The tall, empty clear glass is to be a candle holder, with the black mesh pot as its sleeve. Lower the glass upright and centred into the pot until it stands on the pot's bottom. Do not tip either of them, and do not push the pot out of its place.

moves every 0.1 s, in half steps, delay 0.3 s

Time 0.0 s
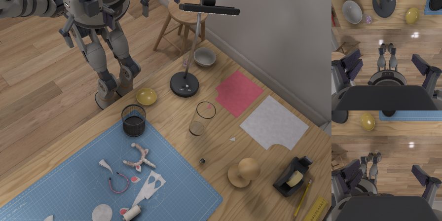C560 R461627380500600500428500431120e401601375 L511629420500600500428500430120e540592477

hold
R506502496
R516506494499498497500
R537512486496494494500
R559520477493492488500
R580526467490488484500
R596532461488484479500
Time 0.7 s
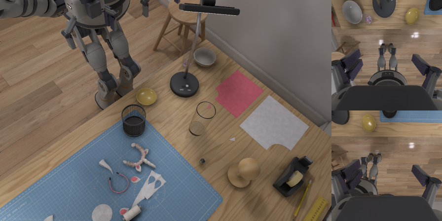C560 R463628379501600500429500430120e402601375 L510629420500600500428500430120e540592477

R604534458485482475500e538516485
R606536457484480473500e539520483
R606536457483480470500e534522483
R606534457481480469500e531522486
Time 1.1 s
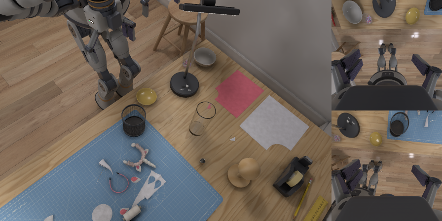C560 R479633372512599493435503424120e409601373 L510629420500600500428500430120e540592477

R604534456481480469500e532528484
R606534457483478470500
R606532457483480470500
R606534457483480470500
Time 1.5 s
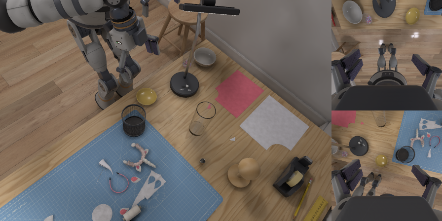C560 R501640363531594486447504415120e417605370 L510630420500600500428500430120e540592477

R604532458482482472500
R599532458485484475500e544538492
R586528463488486479500e543538493
R572524469491488482500e539532496
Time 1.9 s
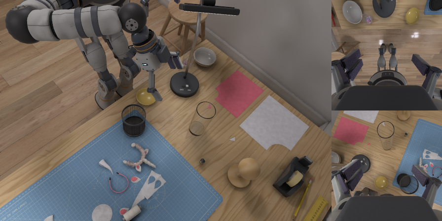C560 R522647355550585482461504408120e426611367 L510629420500600500428500430120e540592477

R552516478493492488500e529522500
R534508485493496490500
R518504491
hold
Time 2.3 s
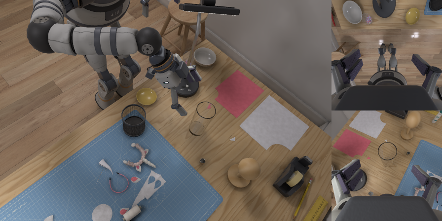C560 R538653348561577482470501405120e436617367 L510629420500600500428500430120e540592477

R502500501
hold
R500500500
R501502498
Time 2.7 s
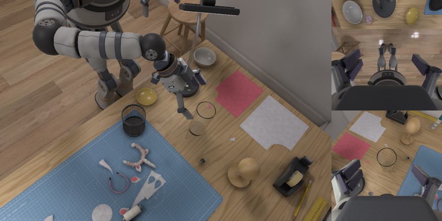C560 R542654346564574481471500404120e438619367 L510629420500600500428500430120e540592477

R506508496
R515518496500500500490
R530536492
R541550488500500500471
R543552487
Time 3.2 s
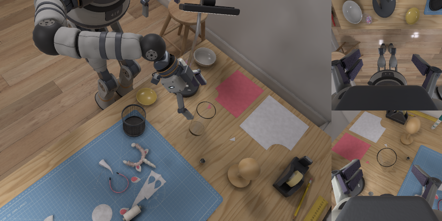C560 R542654346564574481471500404120e439619367 L510629420500600500428500430120e540592477

R538546489500500500475
R526532492
R515520496
R508510497
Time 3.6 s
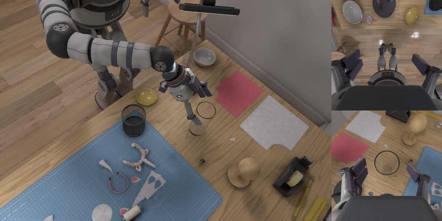C560 R549663344564575481471500404090e446624368 L511629420500600500428500430120e540592477

hold
hold
R499500502500500500460
R500498500500500500460
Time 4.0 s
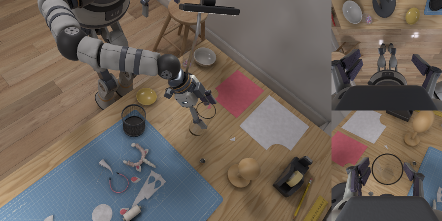C560 R553668343564575481471500404086e451627370 L510629420500600500428500430120e540592477

R500498500500500500460
hold
R500500500500500500460
R500500500500500500460
R500500500500500500490
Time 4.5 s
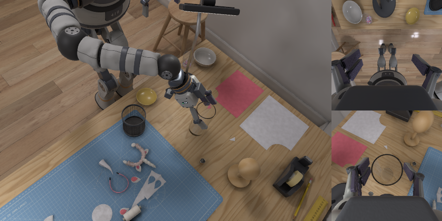C560 R553668343564575481471500404083e451627370 L511629420500600500428500430120e540592477

R500500500498500499490
R500500500500500500490
hold
hold
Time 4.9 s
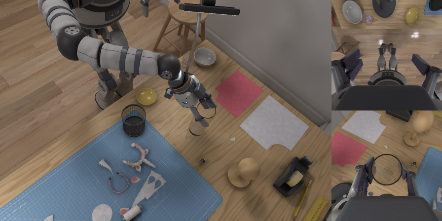C560 R553668343564575481471500404062e451627370 L510629420500600500428500430120e540592477

hold
hold
hold
R500490500
R500474500
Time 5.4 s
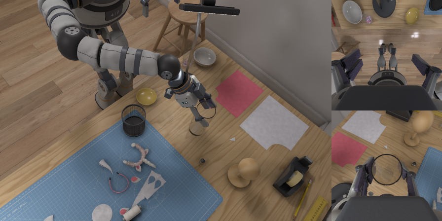C560 R553668343564575481471500404062e451627370 L510629420500600500428500430120e540592477

R496446500e496482503
R488424501e494474504
R474406499
R459398498498498499500
R435410498498496499500
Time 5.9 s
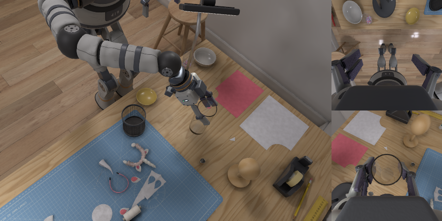C560 R553663343564575481471500404062e451625370 L511629420500600500428500430120e540592477

R417426499500496500500
R398452496502496501500e405490476
R392476496502494501500e396504476
R384492494500494500500e386512480
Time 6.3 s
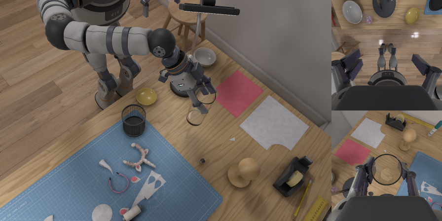C560 R545644343564574481472499404062e444616370 L511629420500600500428500430120e540592477

R384498497500494500500e389516488
R386500498502494501500e394524495
R393500498
R410502498501496503500
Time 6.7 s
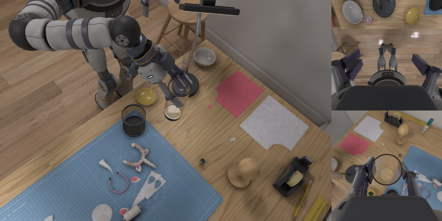C560 R524637342565574483475500403062e423615365 L511629420500600500428500430120e540592477

R428500497
R452500500
R469500501
R485502500
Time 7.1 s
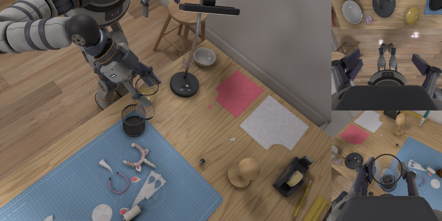C560 R502637342566574485478500402062e404620365 L510629420500600500428500430120e540592477

hold
hold
hold
R499510502
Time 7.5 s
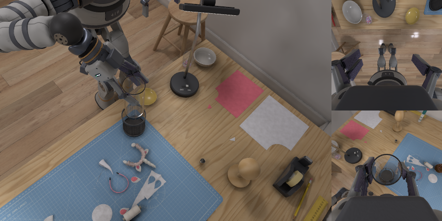C560 R495637341565574486479500402062e398621366 L510629420500600500428500430120e540592477

R498522504
R498542504
R499558502
R499570502
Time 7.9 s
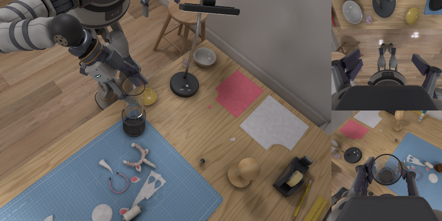C560 R495639341565574486479500402062e397622366 L510629420500600500428500430120e540592477

R499574502502498501500
R499570502
R498564499
R498552499
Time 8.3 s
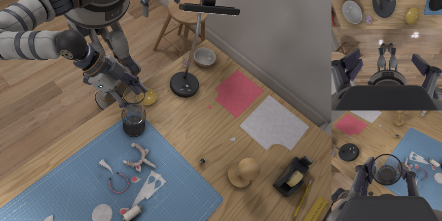C560 R495651342566574486479500402062e395626366 L511629420500600500428500430120e540592477

R499536502
R499524502
R497514501
R498508499
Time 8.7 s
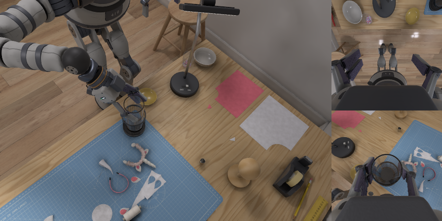C560 R495664342566574487480500402062e393630366 L510629420500600500428500430120e540592477

hold
R500504500
hold
hold
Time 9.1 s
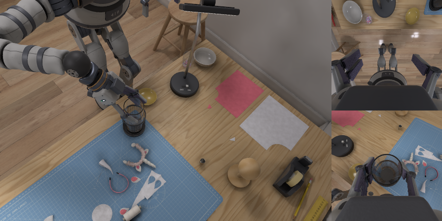C560 R495666342566574487479501402062e392631366 L510629420500600500428500430120e540592477

R500504500500500500521
hold
hold
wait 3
R496498500500500500537
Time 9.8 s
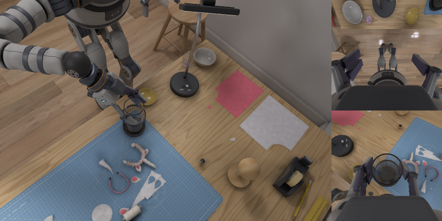C560 R495667342566574487479501402077e392631366 L511629420500600500428500430120e540592477

R490492502
R480482506
R467470509
R454456509
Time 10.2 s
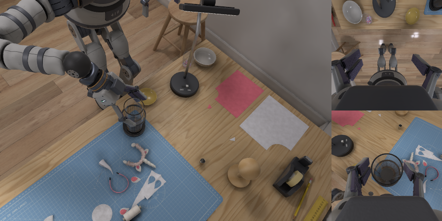C560 R495667342566574487479501402093e392631366 L511629420500600500428500430120e540592477

R441448512
R439446513
R444450511
R458462509499500502500
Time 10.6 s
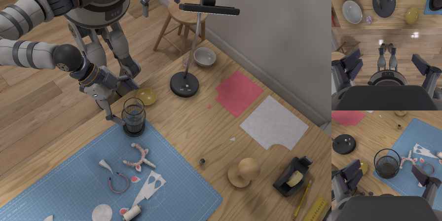C560 R488661343566574486479500402120e386631368 L511629420500600500428500430120e540592477

R473474505
R486486502
hold
hold
